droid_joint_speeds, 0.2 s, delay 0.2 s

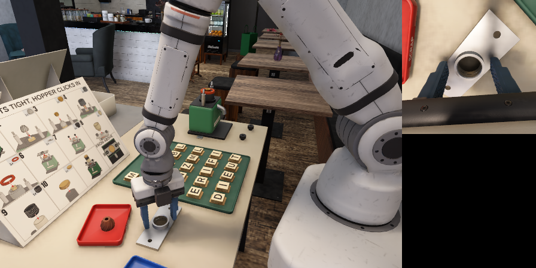R joints -25 37 126 0 16 57, 435 177 24, 0 0 -100, -52 -85 0, 58. Torso joints 506. Base. Camera 107 525 500, 47 -75 -46, -84 -54 2

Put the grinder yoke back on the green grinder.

[0.00, 0.01, -0.01, 0.00, 0.00, 0.00, 0.72, 0.000, 0.000, 0.000, 0.00]
